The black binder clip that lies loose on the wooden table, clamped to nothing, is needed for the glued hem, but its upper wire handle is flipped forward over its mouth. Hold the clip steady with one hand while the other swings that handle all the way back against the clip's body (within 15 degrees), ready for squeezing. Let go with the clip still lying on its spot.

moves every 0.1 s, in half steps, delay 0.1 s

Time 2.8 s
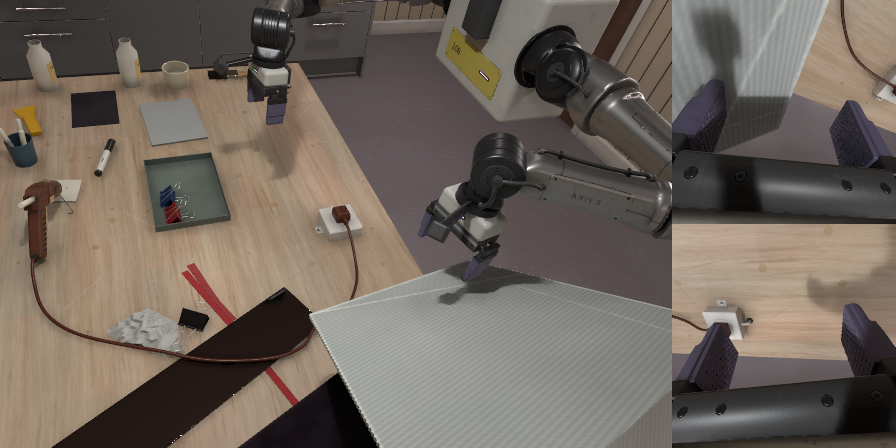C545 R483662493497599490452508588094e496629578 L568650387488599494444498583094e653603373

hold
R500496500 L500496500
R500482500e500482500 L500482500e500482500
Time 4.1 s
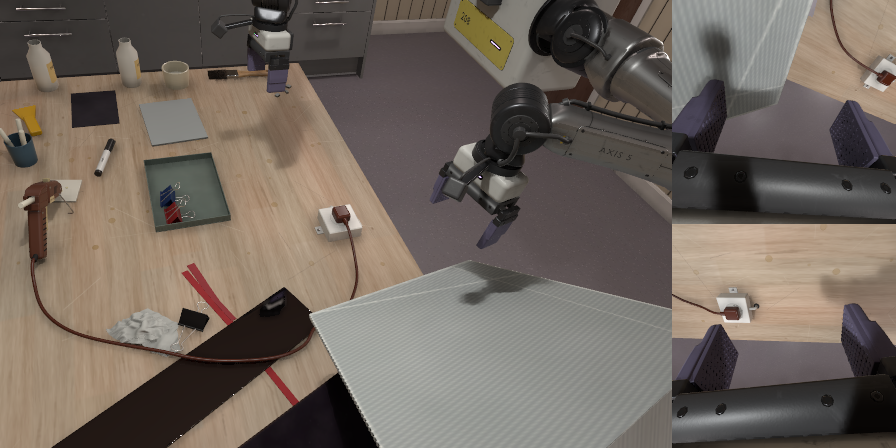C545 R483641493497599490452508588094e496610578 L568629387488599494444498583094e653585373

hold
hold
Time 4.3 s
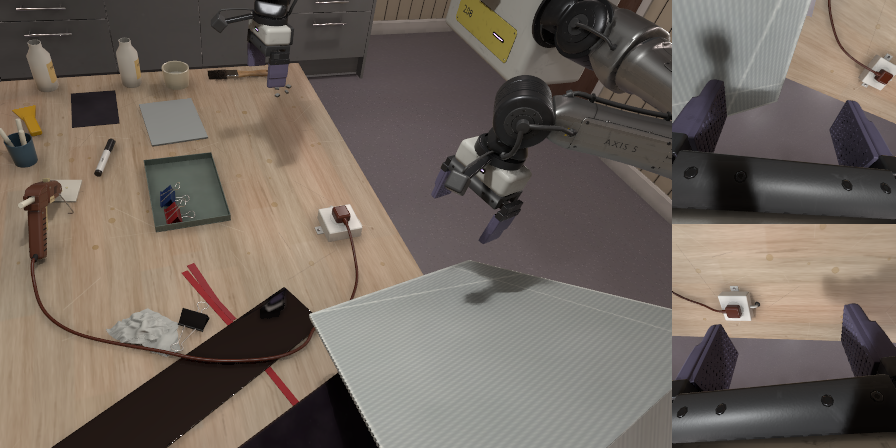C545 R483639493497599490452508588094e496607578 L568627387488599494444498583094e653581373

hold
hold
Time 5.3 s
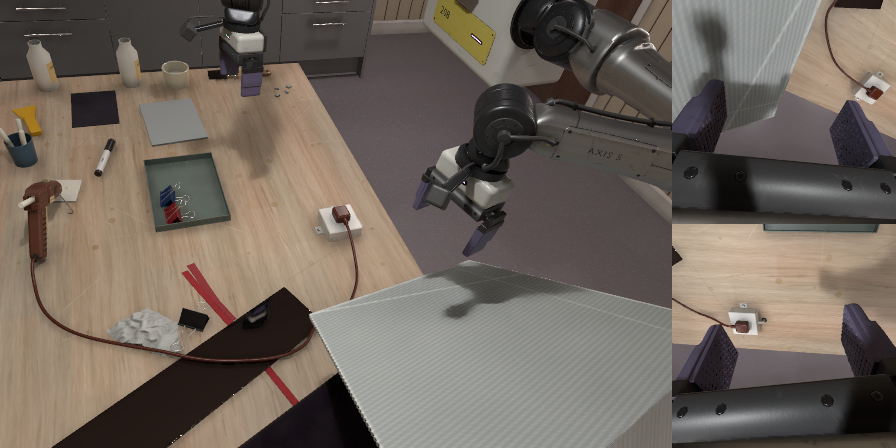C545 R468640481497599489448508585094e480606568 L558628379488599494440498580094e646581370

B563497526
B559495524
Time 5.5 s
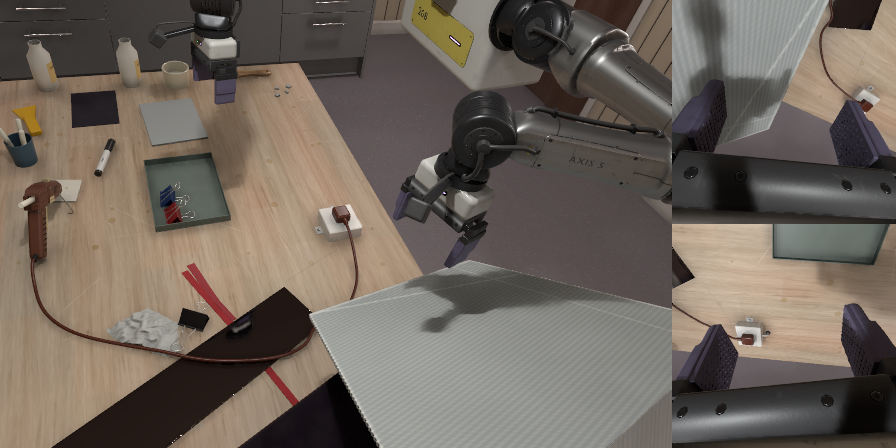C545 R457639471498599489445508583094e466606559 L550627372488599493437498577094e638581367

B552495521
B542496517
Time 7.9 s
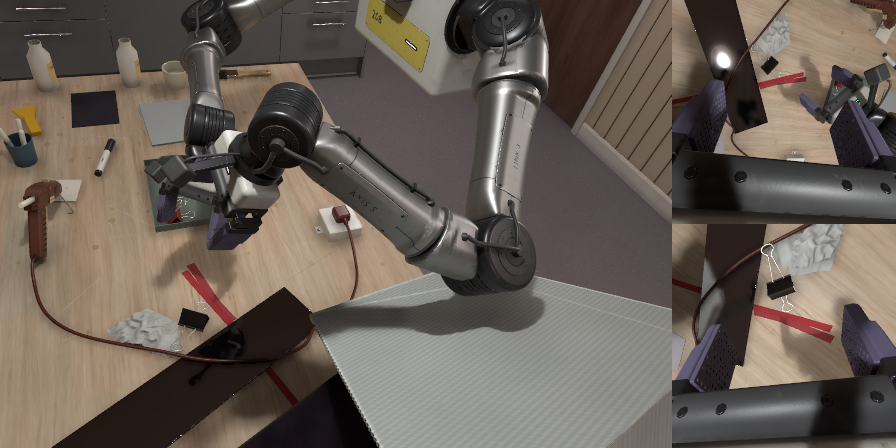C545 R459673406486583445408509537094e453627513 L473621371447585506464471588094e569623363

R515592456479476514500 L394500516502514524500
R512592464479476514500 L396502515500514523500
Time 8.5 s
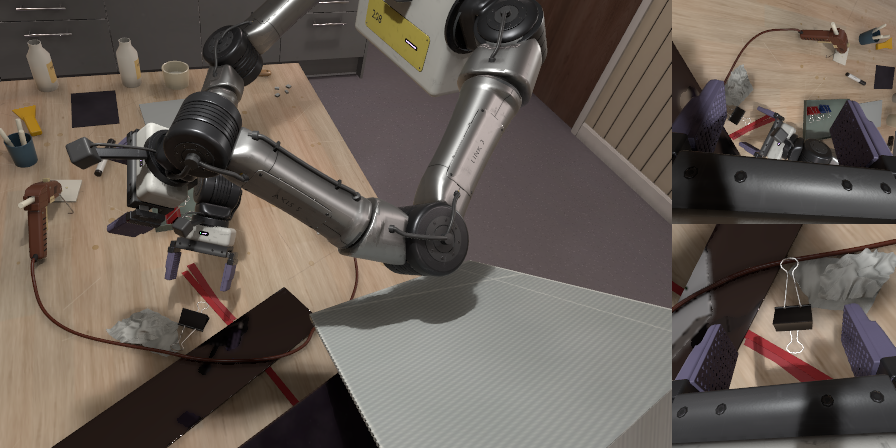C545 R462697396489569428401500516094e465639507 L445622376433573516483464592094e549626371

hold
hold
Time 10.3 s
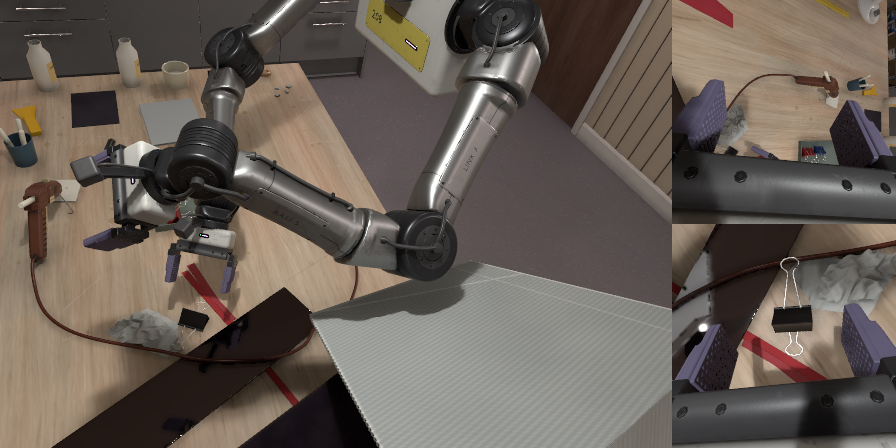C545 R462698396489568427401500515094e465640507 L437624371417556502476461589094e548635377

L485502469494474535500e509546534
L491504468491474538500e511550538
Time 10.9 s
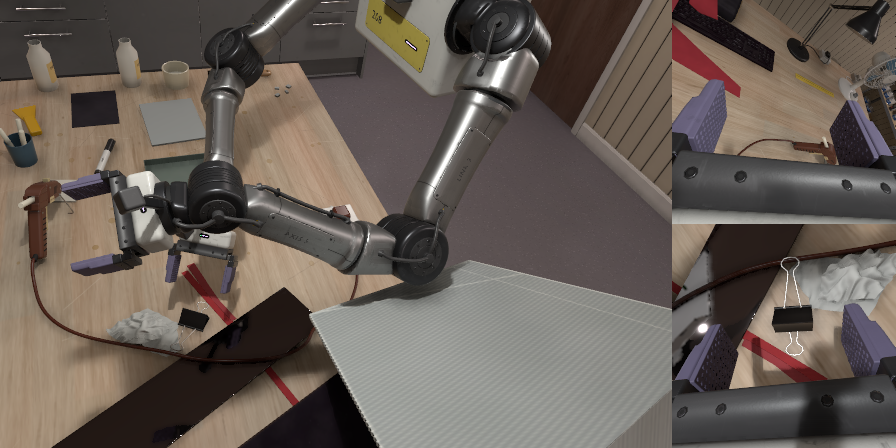C545 R462698396489568428401500515094e465640507 L434625361405519475469458585094e551650388

L534506478479480539500e523550557
L536504482477482538500e521542553
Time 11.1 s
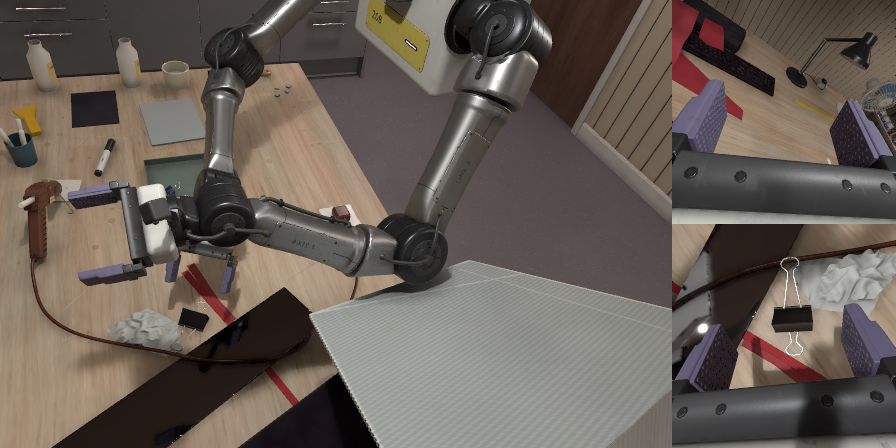C545 R462698397489568428401500515094e465640507 L437626358406503466468459585094e554655394

L535498483478486533500e514534545
L528494486477490528500e505524536
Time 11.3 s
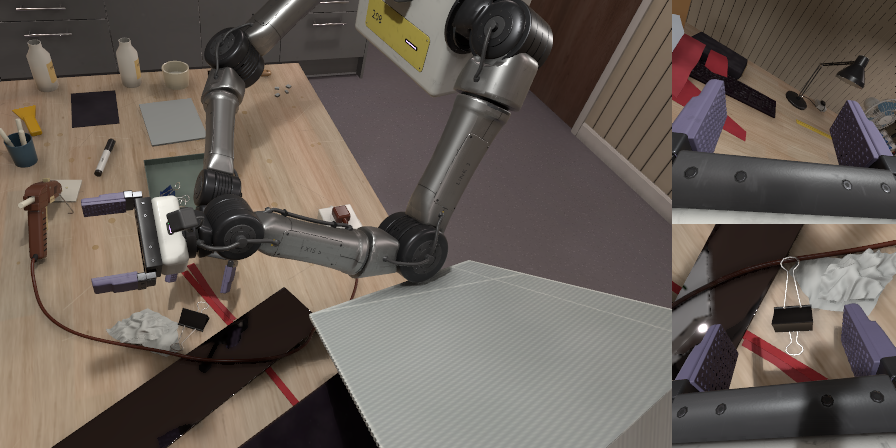C545 R462698397489568428401500515094e465640507 L441626356409487461468462587094e556660399

L518490489478496523500e496514525
L506488495478502519500
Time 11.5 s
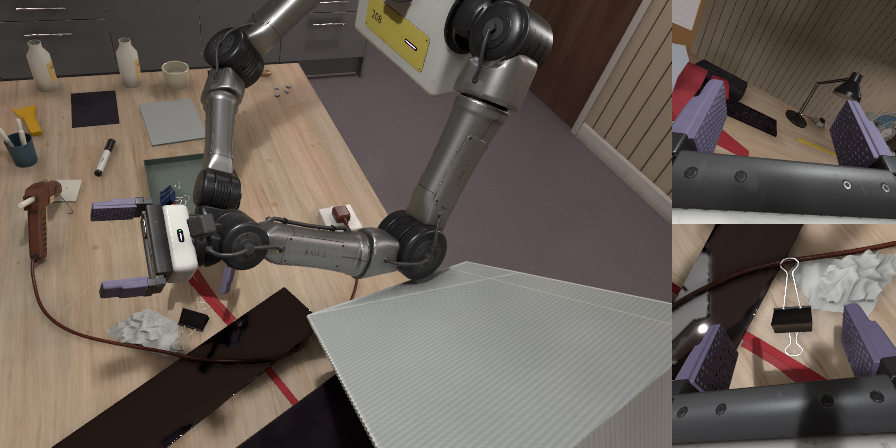C545 R462698396489568428401500515094e465640507 L444625355412474459469466589094e557662403

L498490499479506514500e486502512
L494496505481510508500e484500511
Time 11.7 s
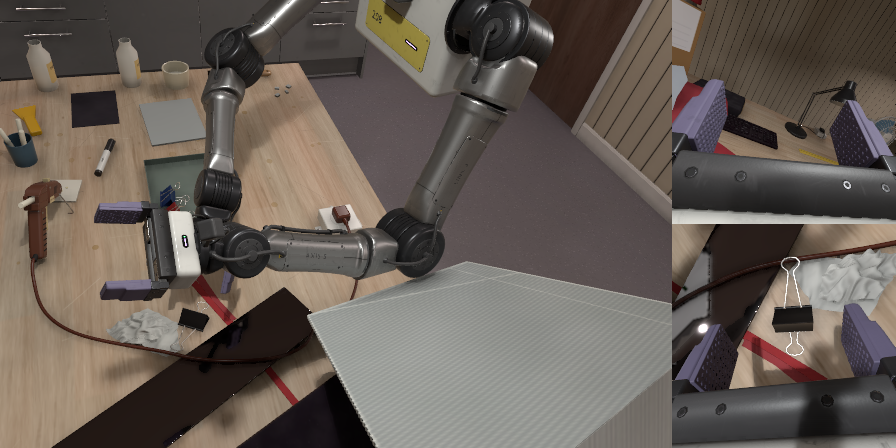C545 R462698396489568427401500515094e465640507 L445624354414465462472471591094e556663405

L488506513483516502500e484498511
L484518518482520497500e484498511
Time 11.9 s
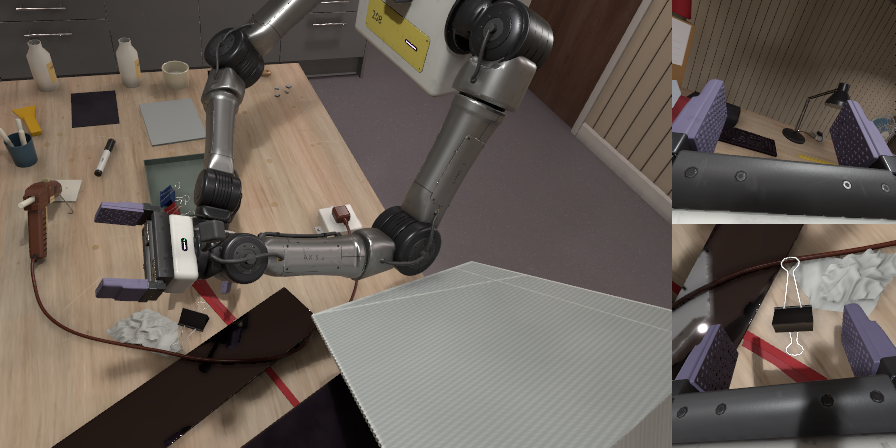C545 R462698397489568428401500515094e465640507 L444623354414459468476476594094e554663406

L482530521486522489500e484498511
L478542523489524484500e486498509
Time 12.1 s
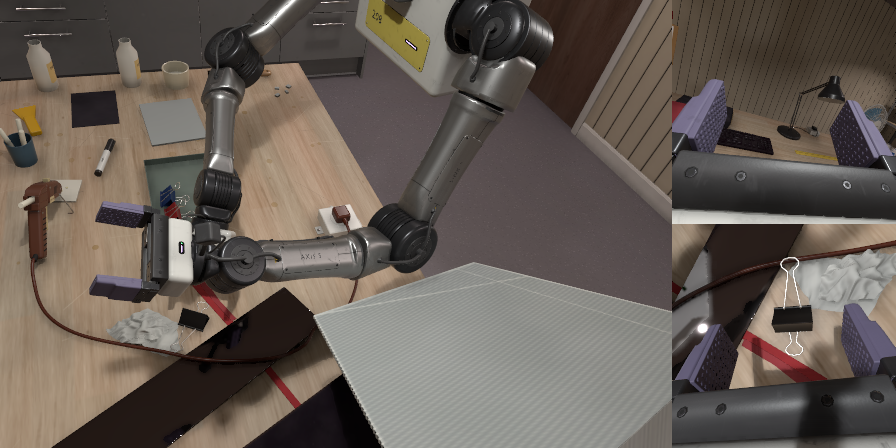C545 R462698396489568427401500515094e465640507 L443625356412458477483483597094e553663407

L478554523492524477500e485498506
L478564523496524472500e487498508
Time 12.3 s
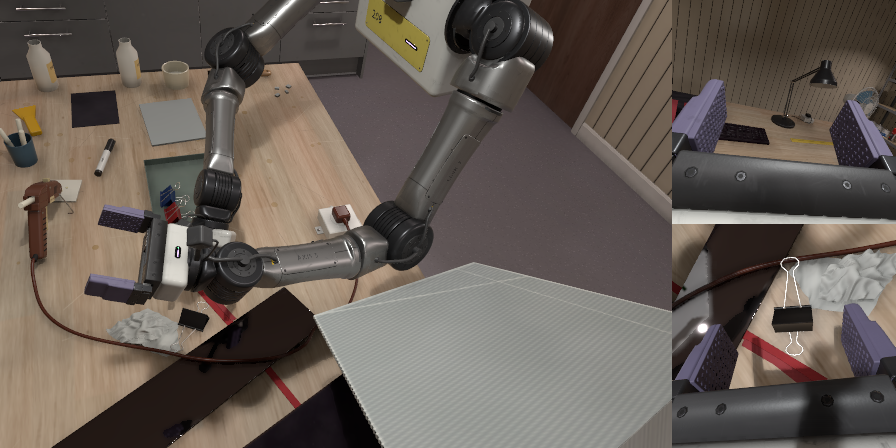C545 R462698397489568428401500515094e465640507 L440629359408463486490488599094e551663408

L480574523498522466500e487498508
L484582521501520461500e488498506
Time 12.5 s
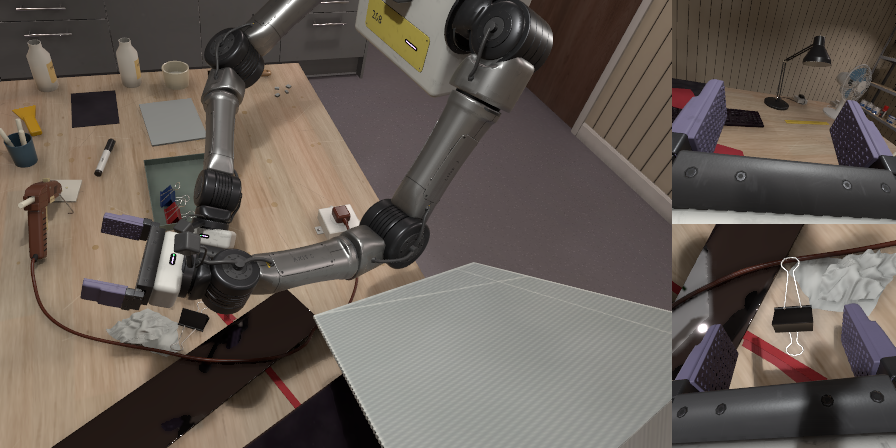C545 R462698396489568428401500515094e465640507 L438636361404472495498490599094e549663409

L490588517505518459500e488498506
L495590516507516458500e488498506
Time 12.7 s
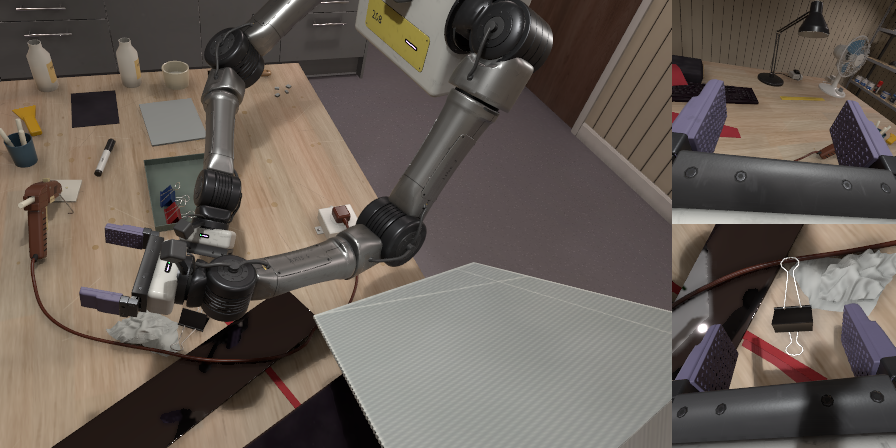C545 R462698397489568428401500515094e465640507 L436644363401485502504490599094e548662410

L500592513509514454500e488498506
L506590509512510454500e488498506
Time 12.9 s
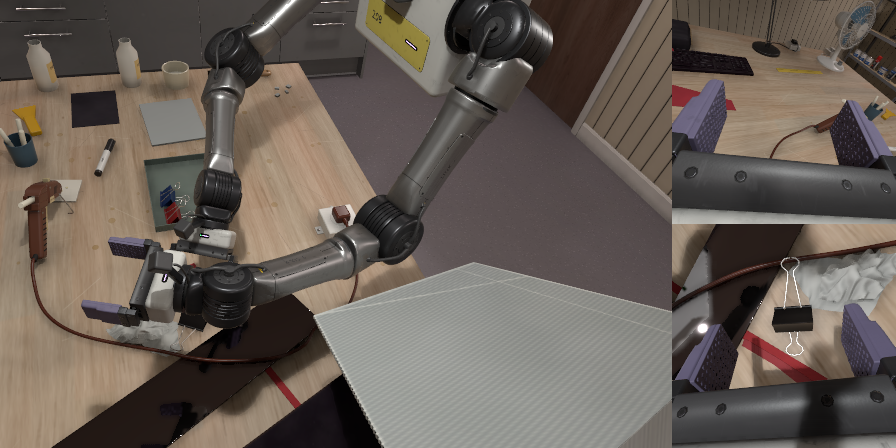C545 R462698396489568428401500515094e465640507 L436654365400500508508486599094e547662411

L511588508512506454500e490496507
L517586508511504456500e491496506
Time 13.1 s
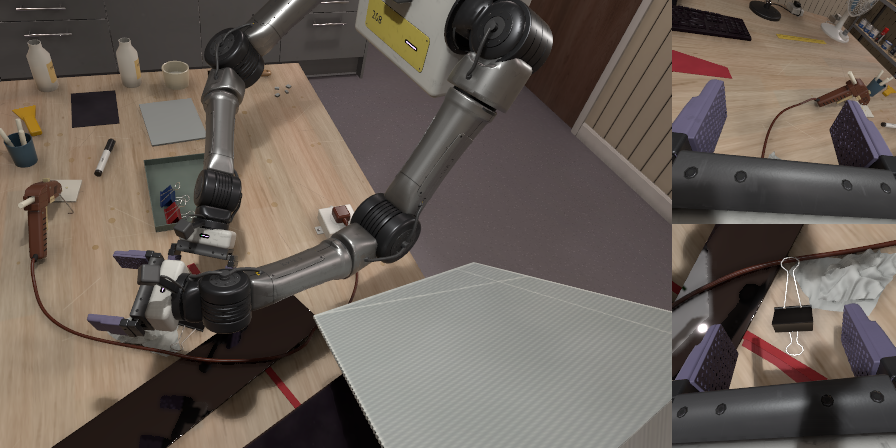C545 R462698396489568428401500515094e465640507 L436664366402516512509481598094e546662411

L521580506512500457500e491498506
L523574502513498460500e491500506
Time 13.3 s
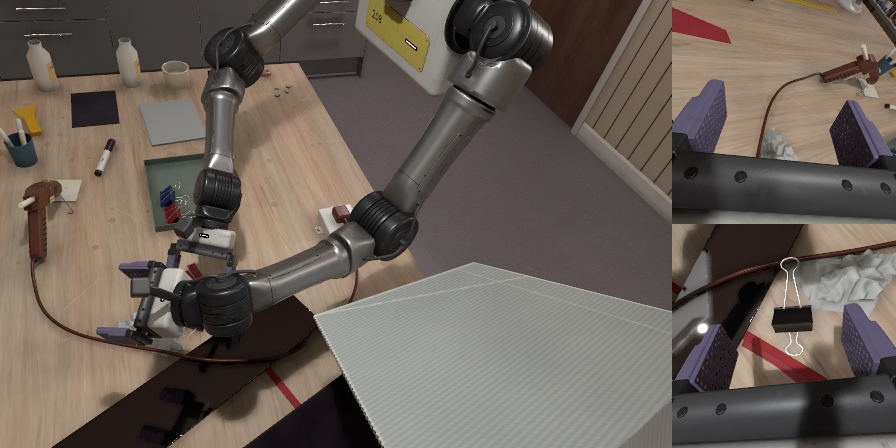C545 R462698397489568427401500515094e465640507 L438673367406531515507475597094e545662412

L525566504511498461500e492498504
L526560502510496463500e492498504
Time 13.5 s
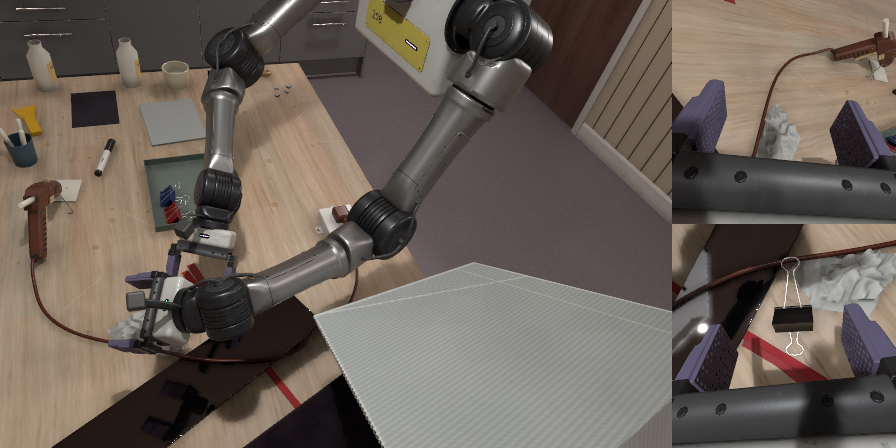C545 R462698396489568428401500515094e465640507 L440681367412544516502470595094e544662413

L524552501508496466500e494498505
L523544502506496472500e495498504
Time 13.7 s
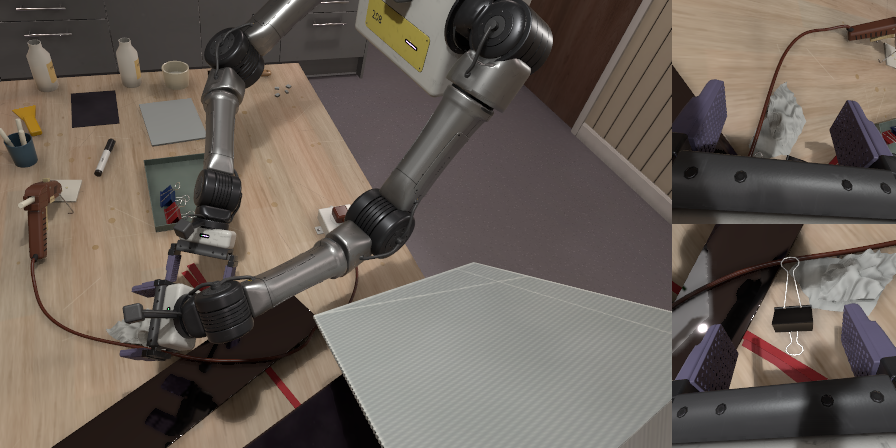C545 R462698396489568428401500515094e465640507 L443687367418555517496466594094e543661413

L522536501505494476500e496498502
L518530499506494479500e496498502
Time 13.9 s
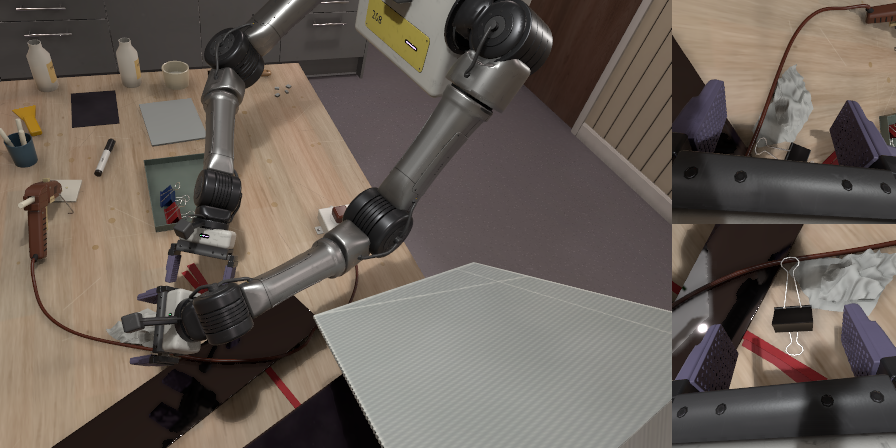C545 R462698397489568428401500515094e465640507 L445692368424563517491465593094e542661414

L514524501505496484500e496500502
L510514500503498490500e497500500
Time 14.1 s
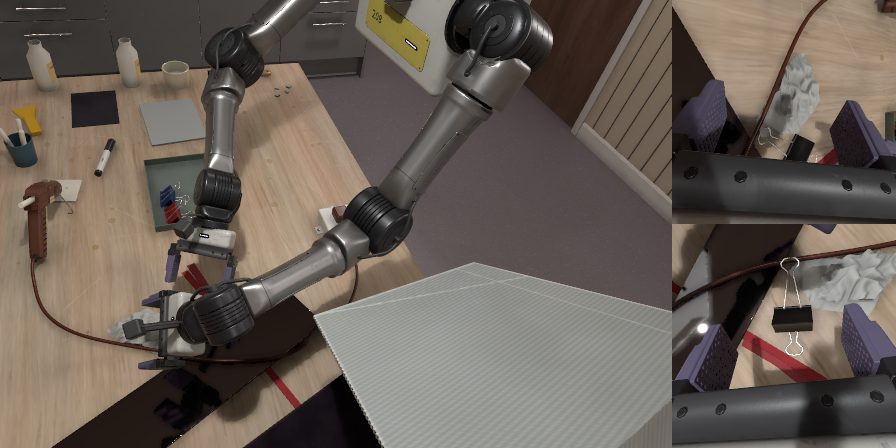C545 R462698397489568428401500515094e465640507 L447695367429569516486464592094e542661414

L507508500502500494500
hold
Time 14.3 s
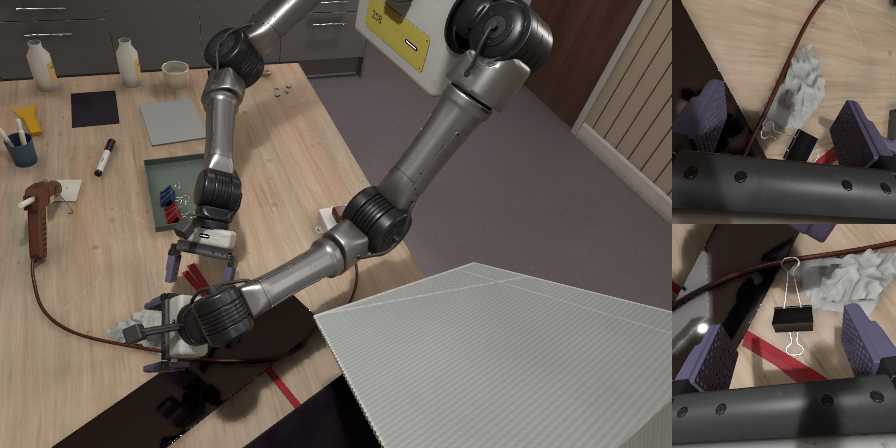C545 R462698397489568428401500515094e465640507 L449697367432571517484463592094e542661414

hold
hold
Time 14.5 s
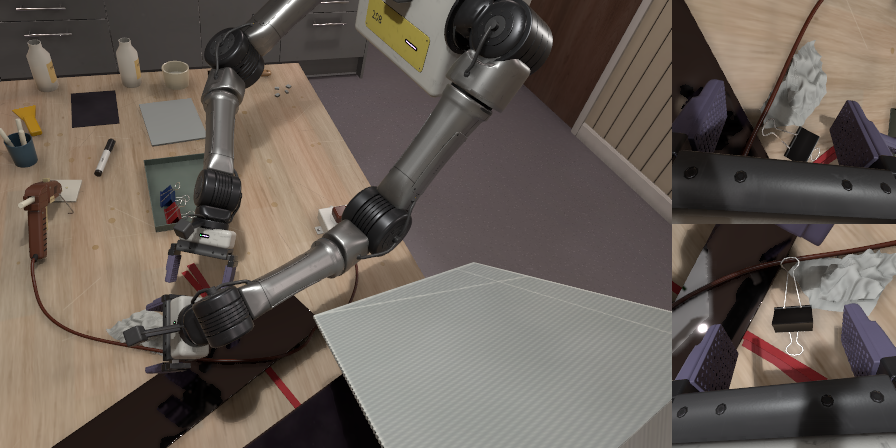C545 R462698397489568428401500515094e465640507 L449698367433572517484463591094e542661414

hold
R498516496500502500476 L503508500500500500460
R496532495500504500500 L508518499500498500460
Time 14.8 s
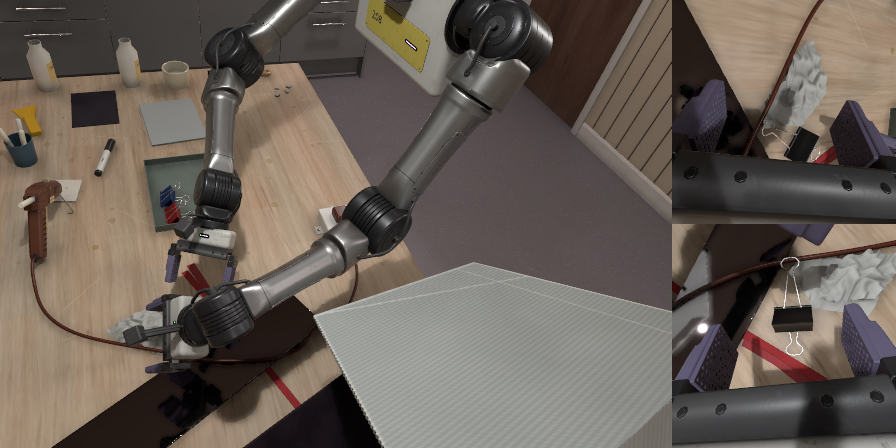C545 R462698396489568427401500515094e465640507 L449698367433572517484463591094e542661414

R497546490500506500500 L512526497500498500460
R495550486499508502500 L515528496
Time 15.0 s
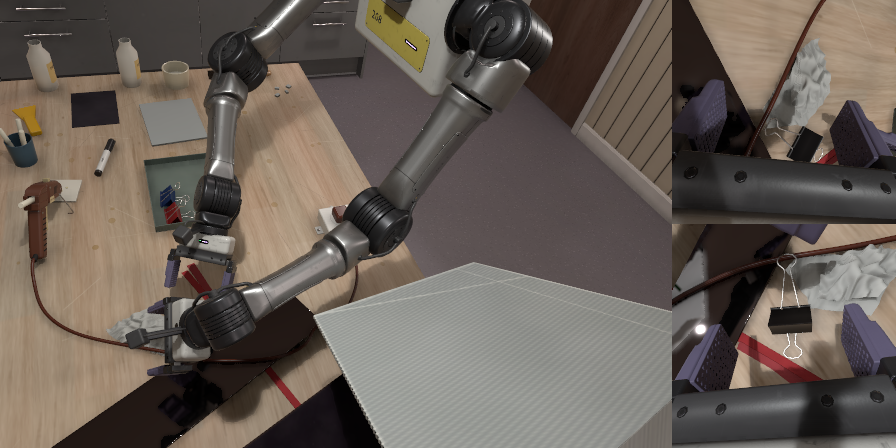C545 R461702396488568428401500517094e467641506 L450700367432572517483463591094e542661414

R493552482499508502500 L514528495500500500460
R493548482499508502500 L515528496498500499460
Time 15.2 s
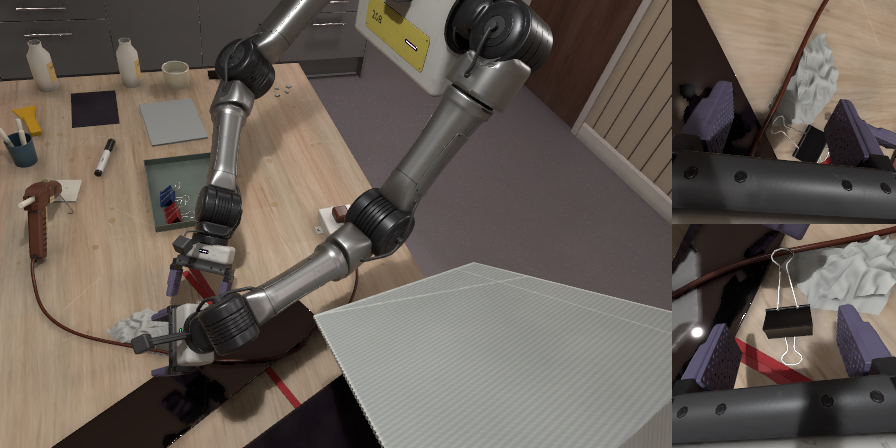C545 R461708394485568428402500520082e472643503 L451703367432572517483463591078e543662414

R496538485500506500500 L512524497498500499460
R497524490500504500500 L510520497500500500460
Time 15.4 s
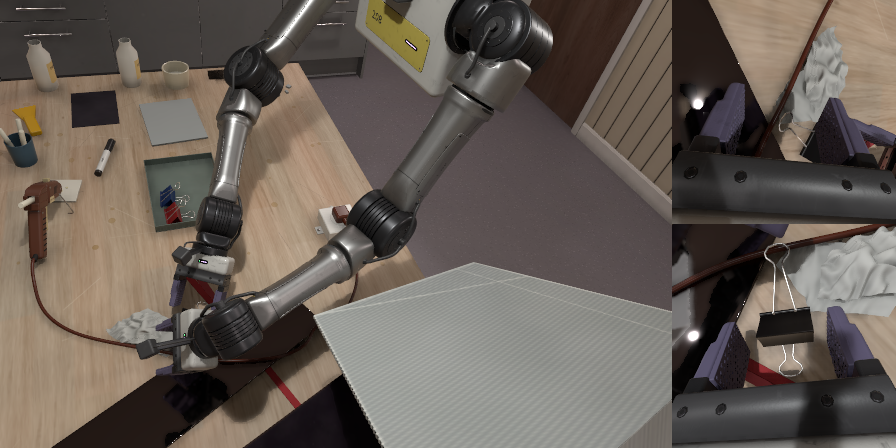C545 R460713392483567428403500522070e477644499 L453706366433572516483464592060e544662413

L504510498500500500460
L500502500500500500460
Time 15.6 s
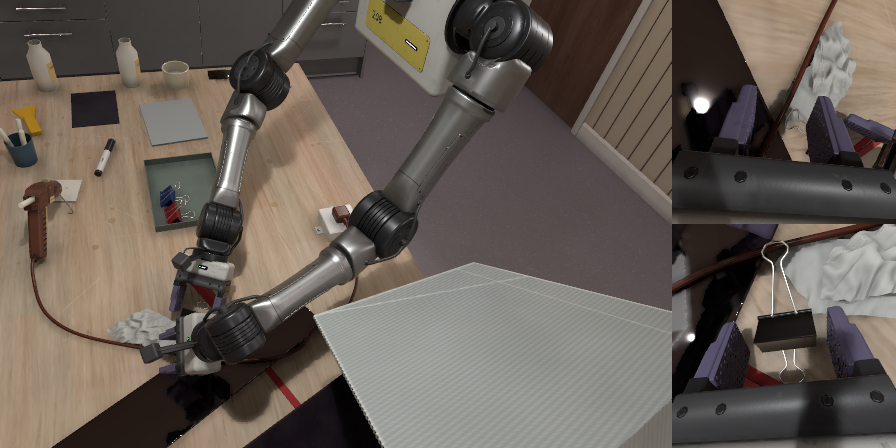C545 R460715391483567428403500523070e480644495 L454708366433572516483463591042e545663413

R500500500 L499500502500500500462
hold
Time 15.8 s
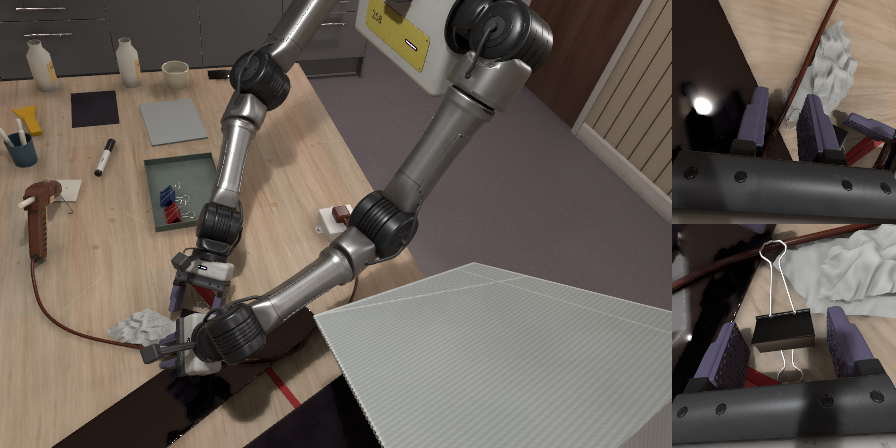C545 R460715391483567428403500523070e480644495 L454708366433572516483463591024e545663413

hold
hold
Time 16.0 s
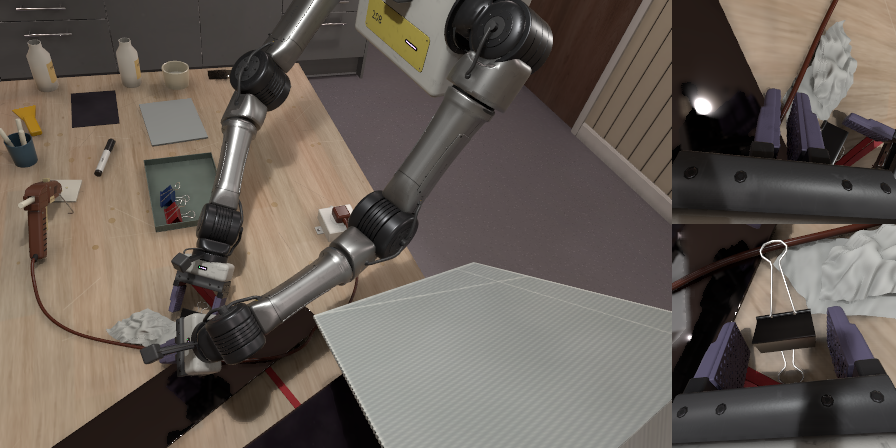C545 R460715391483567428403500523070e481644495 L454708366433572516483463591006e545663413

hold
hold
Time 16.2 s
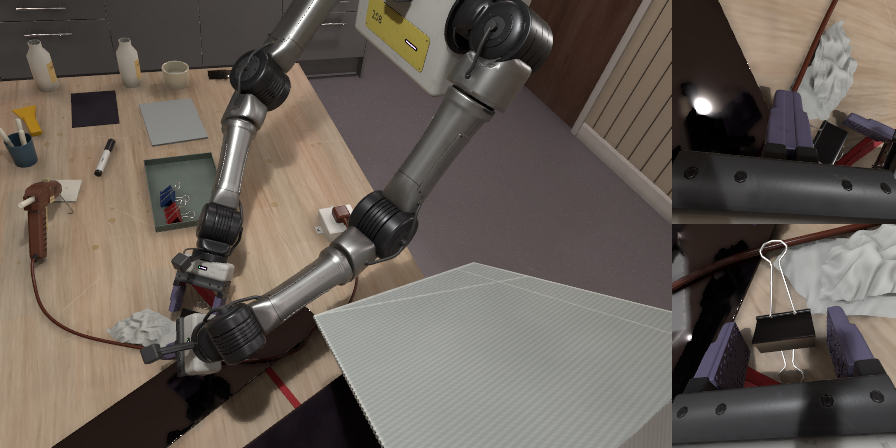C545 R460715391483567428403500523070e481644495 L454708366433572516483463591000e545663413

L499500502
hold
hold
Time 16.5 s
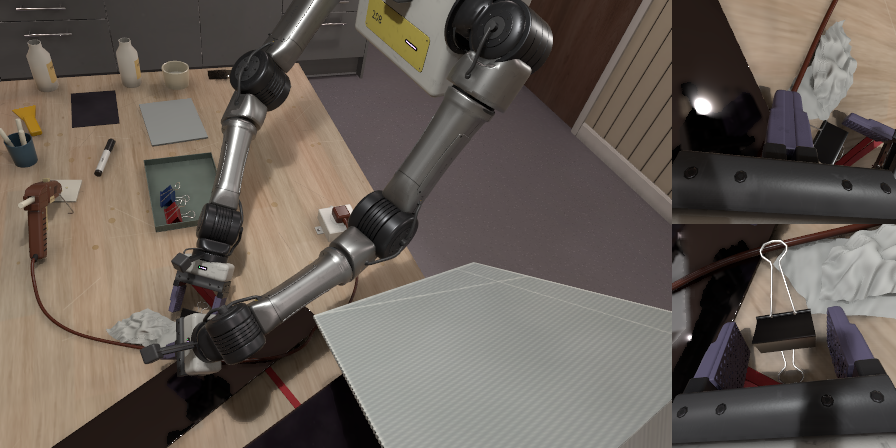C545 R460715391483567428403500523070e481644495 L454708366433572516483463591000e545663413

hold
R500500500500500500473 L500506500
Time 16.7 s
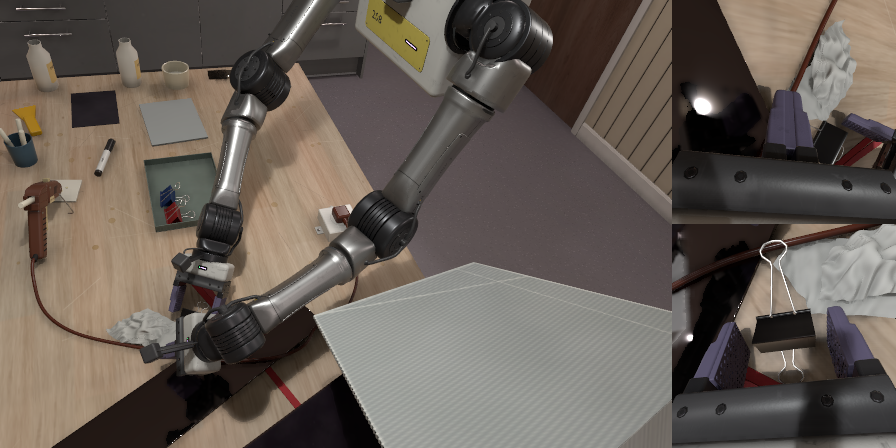C545 R460715391483567428403500523070e481644495 L454708366433572516483463591000e545663413

L502514501
L502522501
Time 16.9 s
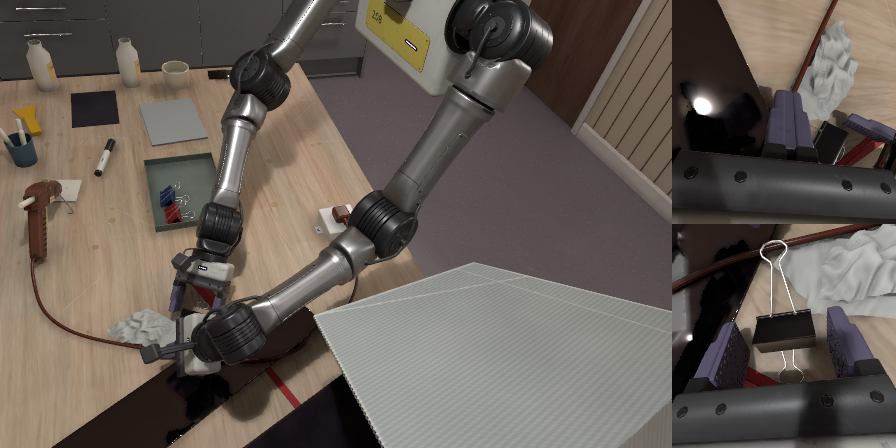C545 R460715391483567428403500523070e481644495 L454709366433572516483463591000e545663413

L503526502
L502522501
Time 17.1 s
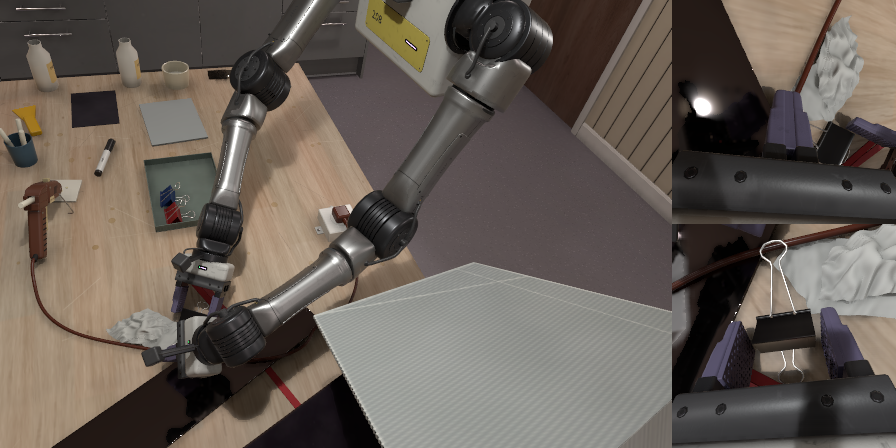C545 R460715391483567428403500523056e481644495 L454711367433572516483463591000e545662413

L502516501
L500510507e496500509
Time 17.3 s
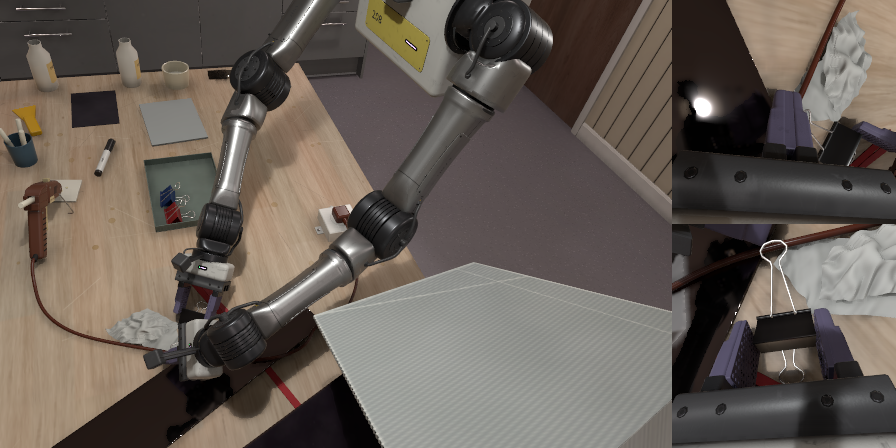C545 R460715391483567428403500523051e481644495 L454713367433572516483463591000e545662413

L500506513e496504515
R500500500500500500490 L500496517
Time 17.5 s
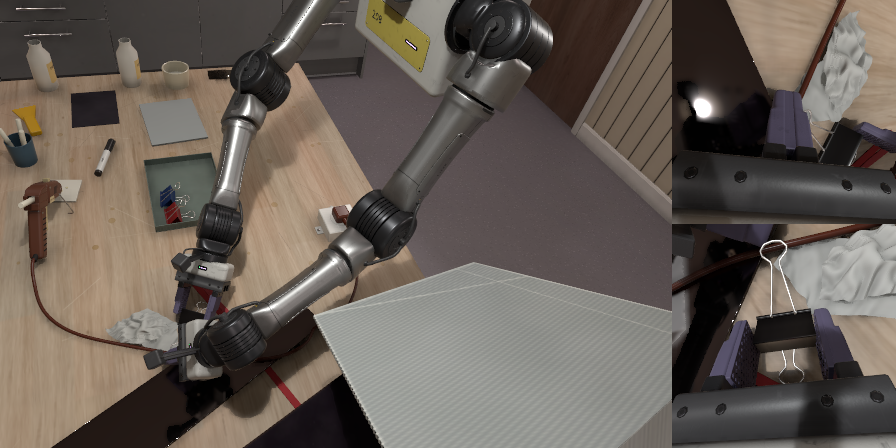C545 R460715391483567428403500523051e481644495 L454713367432572516483463592000e544662413

L503482520
L504466521
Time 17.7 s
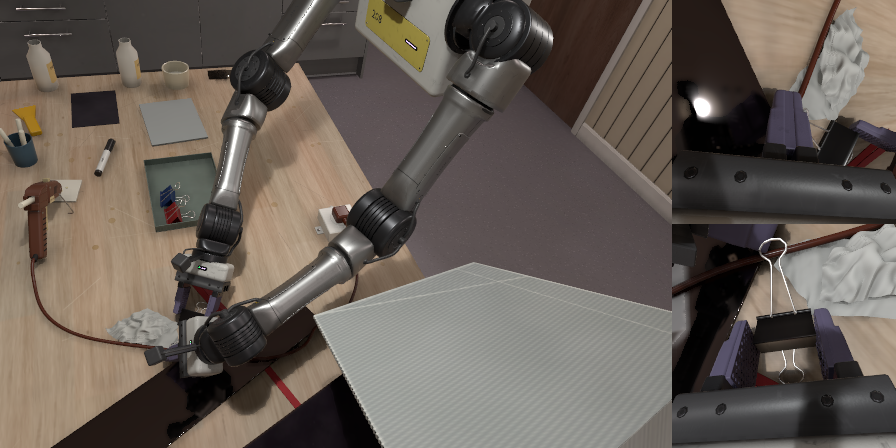C545 R460715391483567428403500523051e481644495 L454713369433572516483463592000e545663415

R500500500 L506460525
L508462533
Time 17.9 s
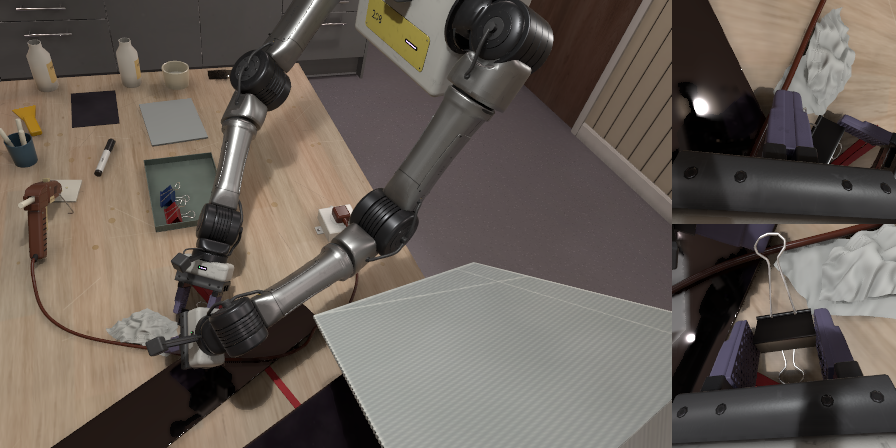C545 R460715391483567428403500523051e481644495 L455709371433572516483464592000e546665417

L509472539502502501500
L501490536506506502500
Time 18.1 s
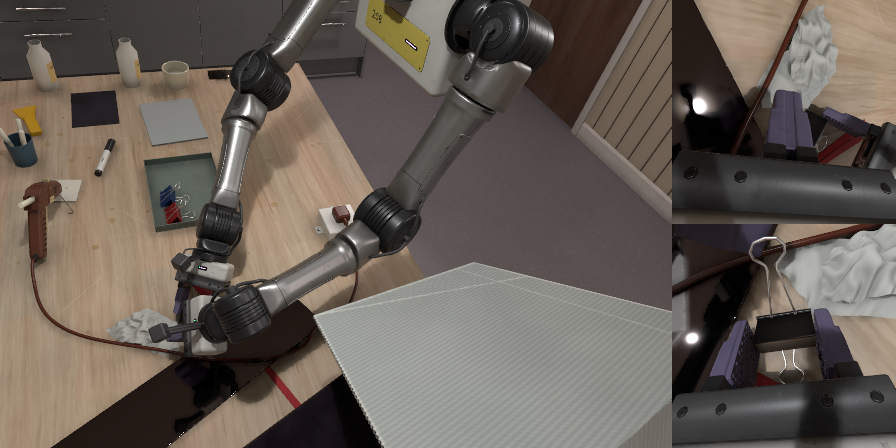C545 R460715391483567428403500523051e481644495 L455705375433572516483463592000e548667420

L493508530512510501500
L492512531514512501500
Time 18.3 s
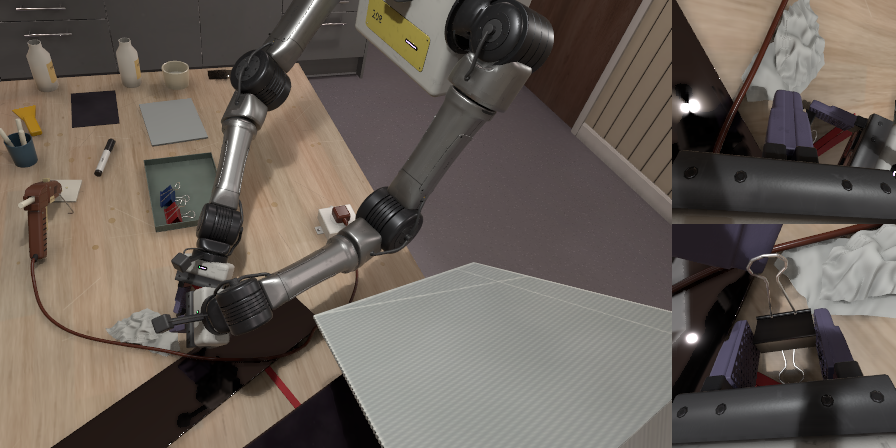C545 R460715391482567428403500523051e481644495 L455704379433571520485461591000e550668422

L499510534516514499500e489498504
L504512538517516498500
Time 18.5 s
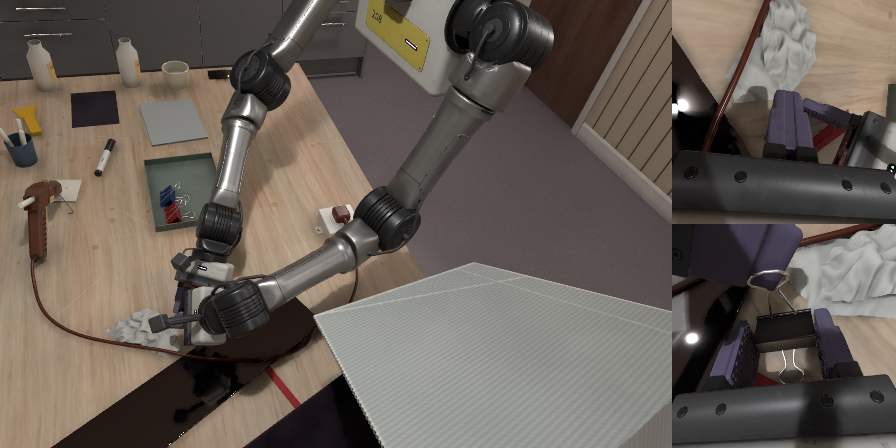C545 R460715391482567428403500524051e481644495 L455705382434570527489456589000e549667422

L504516535517516498500
L501516526515514496500
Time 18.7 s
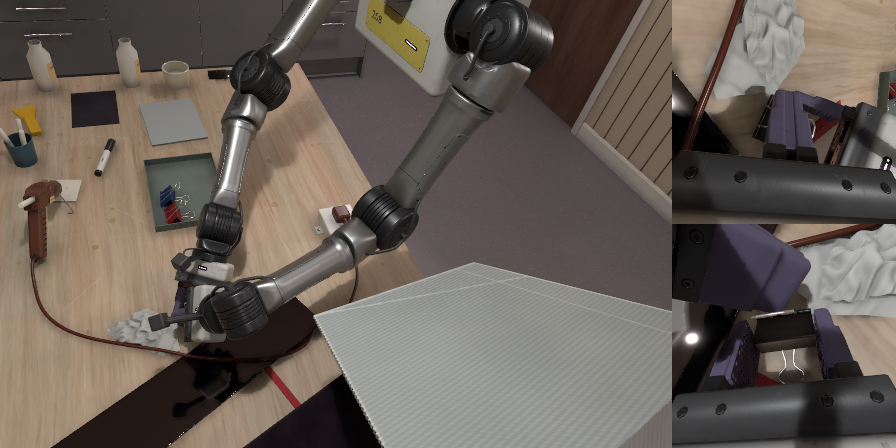C545 R460715391482567428403500524051e481644495 L455707386436569535494451587000e548667422

L501514518512512497500
L500512513510510497500
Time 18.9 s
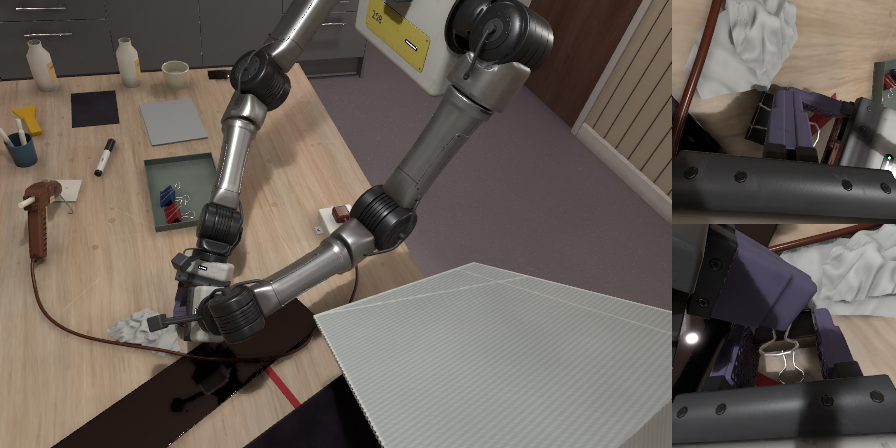C545 R460715391482567428403500524051e481644495 L455709388439568541498446584000e546666421

L502508507507506498500
hold
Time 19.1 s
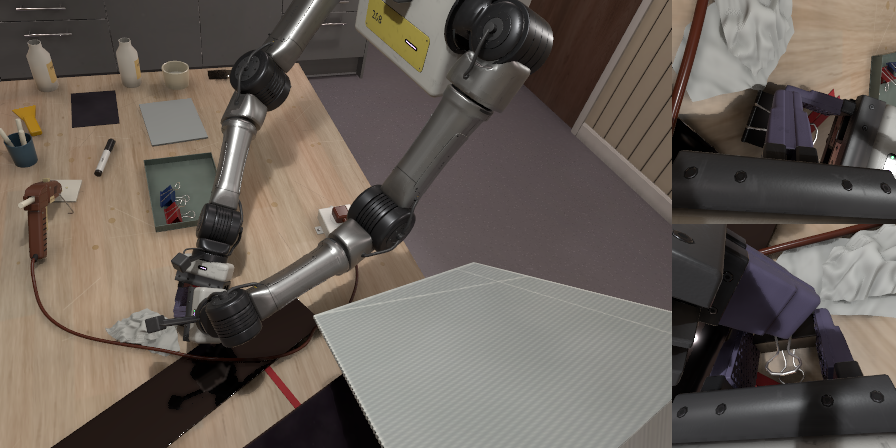C545 R460715391482567428403500523051e481644495 L455710389441567545500444583000e545665420

hold
L499500502
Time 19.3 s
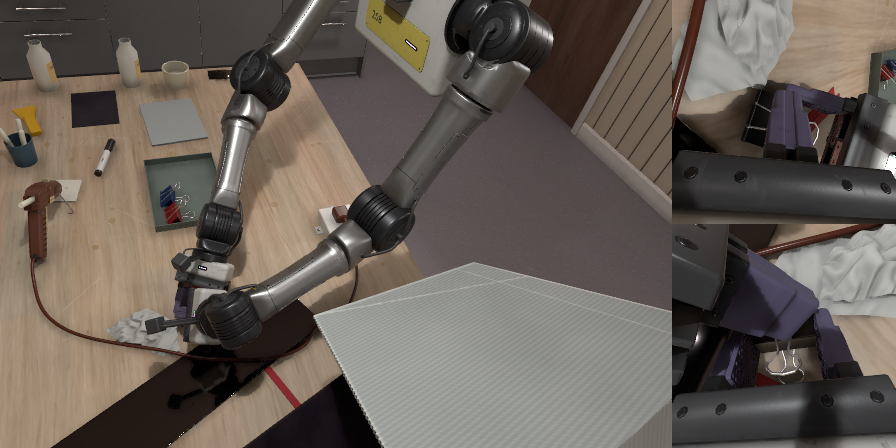C545 R460715391483567428403500523051e481644495 L456710390442567546500443582000e545665420

hold
R500500500500500500529 L498498499
L498492493
L497486488
